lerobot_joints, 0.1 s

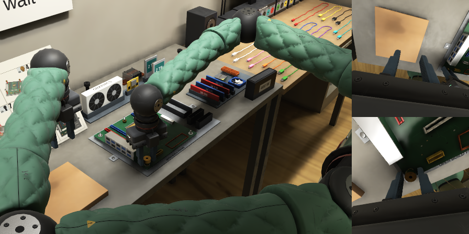R joints 94 16 -98 108 -89 82 111, 640 140 36, 0 0 -100, -35 -94 0, 31. L joints 106 57 -100 105 -81 91 -136, 758 337 174, 0 0 -100, -6 -100 1, 42. Torso joints 619. Camera 50 830 823, 48 -67 -57, -80 -60 3
{"right_j1.pos": 93.9, "right_j2.pos": 16.4, "right_j3.pos": -98.1, "right_j4.pos": 107.7, "right_j5.pos": -89.2, "right_j6.pos": 81.8, "right_j7.pos": 111.5, "right_grip.pos": 28, "left_j1.pos": 106.2, "left_j2.pos": 57.2, "left_j3.pos": -99.7, "left_j4.pos": 105.4, "left_j5.pos": -80.8, "left_j6.pos": 91.2, "left_j7.pos": -136.0, "left_grip.pos": 39, "t1.pos": 618.5}

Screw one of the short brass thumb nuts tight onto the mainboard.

{"right_j1.pos": 93.5, "right_j2.pos": 16.4, "right_j3.pos": -97.8, "right_j4.pos": 107.6, "right_j5.pos": -89.4, "right_j6.pos": 82.3, "right_j7.pos": 85.0, "right_grip.pos": 28, "left_j1.pos": 106.2, "left_j2.pos": 57.2, "left_j3.pos": -99.7, "left_j4.pos": 105.4, "left_j5.pos": -80.8, "left_j6.pos": 91.1, "left_j7.pos": -136.0, "left_grip.pos": 39, "t1.pos": 618.4}
